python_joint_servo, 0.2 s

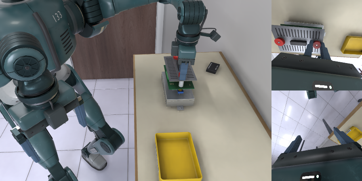R joints 108 42 -89 113 -72 97 -108, 391 -144 946, 0 0 -100, 0 100 0, 110. L joints 103 62 -95 108 98 -94 -99, 433 292 890, 0 0 -100, 57 -82 0, 25. Torso joints 261. Base. Camera 710 -232 1325, -52 54 -66, 74 67 -3
right.servo_j([1.883, 0.735, -1.546, 1.973, -1.263, 1.690, -1.882])
right.gripper.move(0.110)
left.servo_j([1.800, 1.078, -1.655, 1.877, 1.709, -1.646, -1.731])
left.gripper.move(0.025)
torso.move(0.261)
base.move(0.000, 0.000, 0.000)

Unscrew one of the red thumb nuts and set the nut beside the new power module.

left.servo_j([1.830, 1.076, -1.694, 1.878, 1.717, -1.632, -1.236])
left.gripper.move(0.017)
